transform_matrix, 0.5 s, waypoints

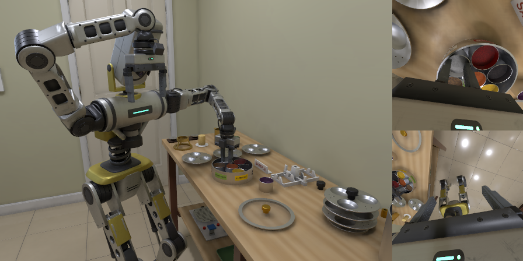R 318 -126 433, 0 0 -100, 0 -100 0, 110. L 275 360 52, 0 0 -100, 100 0 0, 30. Base. Camera 959 -643 557, -63 72 -28, 76 65 -2
right matrix: 1.000 0.000 0.000 0.318 0.000 -1.000 0.000 -0.126 0.000 0.000 -1.000 0.433; gripper: 0.110
left matrix: 0.001 1.000 0.002 0.275 1.000 -0.001 0.004 0.360 0.004 0.002 -1.000 0.052; gripper: 0.030
base: 0.000 0.000 0.000

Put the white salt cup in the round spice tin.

right matrix: 1.000 0.000 0.000 0.317 0.000 -1.000 0.000 -0.126 0.000 0.000 -1.000 0.433
left matrix: -0.001 1.000 0.003 0.275 1.000 0.001 0.004 0.360 0.004 0.003 -1.000 0.047; gripper: 0.034
